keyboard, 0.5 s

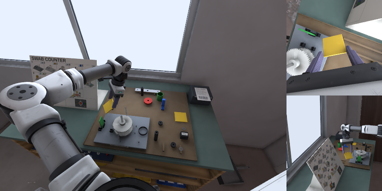R -172 496 477, -34 93 -16, -43 -1 90, 67. Base. Head -20 43. Camera 596, 0 69 73, 100 0 0

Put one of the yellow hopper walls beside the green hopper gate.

> a2 r12 s25 i8 q15 l11 x10
